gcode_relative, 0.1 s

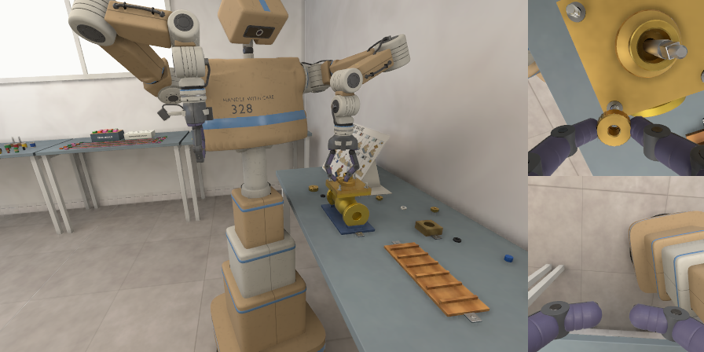R 326 -248 316, 0 0 -100, -97 23 0, 18, tips 0 -18 131, 0 17 131. L 308 202 184, -1 -1 -100, 55 84 -1, 19, tips 0 17 146, 0 -19 146. Base. Camera 1005 -331 504, -88 33 -34, 36 93 -5

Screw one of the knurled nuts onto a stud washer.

T2 G91 G1 X0.1 Y0.0 Z-4.9 A-0.1 B0.1 C0.0 S4.6
